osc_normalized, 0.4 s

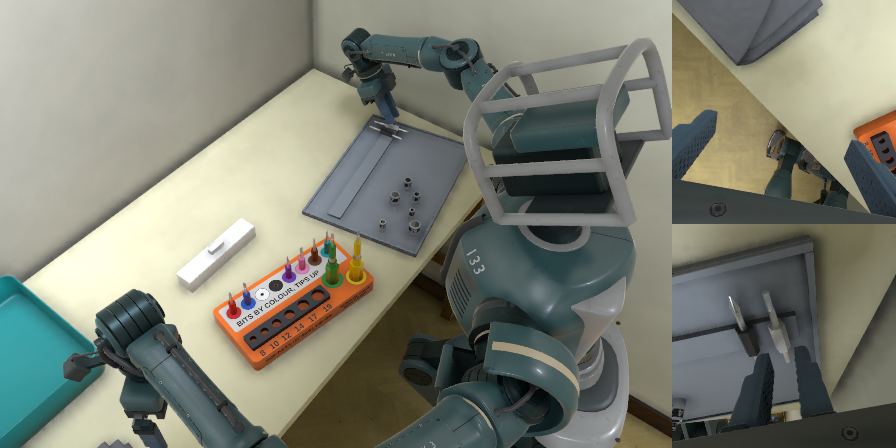R 383 -593 55, -50 8 -87, -15 -99 0, 20. L 490 352 251, 0 0 -100, 26 -97 0, 110. Base. Camera 161 638 1060, 19 -63 -76, -96 -29 1

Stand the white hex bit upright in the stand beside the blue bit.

[0.001, 0.000, -0.133, -0.001, 0.000, -0.017, 0.65, 0.000, 0.000, 0.000, 0.000, 0.000, 0.000, -1.00, 0.000, 0.000, 0.000]
